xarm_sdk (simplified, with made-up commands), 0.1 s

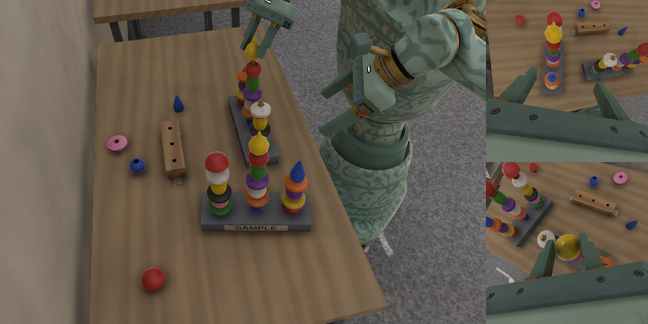R 473 7 286, 57 30 -77, 45 -89 -2, 38. L 441 294 336, 55 -32 -77, -50 -86 0, 90. Base. Camera 768 720 826, -22 -58 -78, -93 36 0
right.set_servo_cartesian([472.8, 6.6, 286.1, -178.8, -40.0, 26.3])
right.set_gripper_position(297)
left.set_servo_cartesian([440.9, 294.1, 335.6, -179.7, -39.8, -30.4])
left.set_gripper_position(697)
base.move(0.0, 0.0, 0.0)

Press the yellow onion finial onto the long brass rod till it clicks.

right.set_servo_cartesian([472.5, 6.6, 276.3, -178.8, -39.9, 26.3])
right.set_gripper_position(230)
left.set_servo_cartesian([440.8, 294.2, 335.6, -179.7, -39.8, -30.3])
base.move(0.0, 0.1, 0.0)
